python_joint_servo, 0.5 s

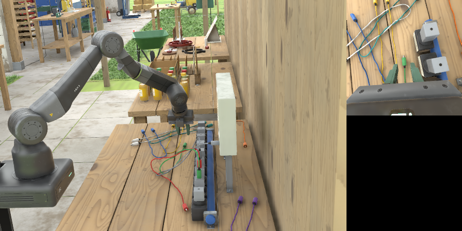R joints -37 61 60 27 44 -64, 601 428 82, 5 43 -90, 99 -11 0, 33. Torso joints 503. Base. Camera 742 -1509 794, -9 95 -31, 100 7 -7
arm.servo_j([-0.650, 1.062, 1.044, 0.475, 0.770, -1.116])
arm.gripper.move(0.033)
torso.move(0.503)
base.move(0.000, 0.000, 0.000)

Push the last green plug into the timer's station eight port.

arm.servo_j([-0.661, 1.129, 1.008, 0.488, 0.743, -1.133])
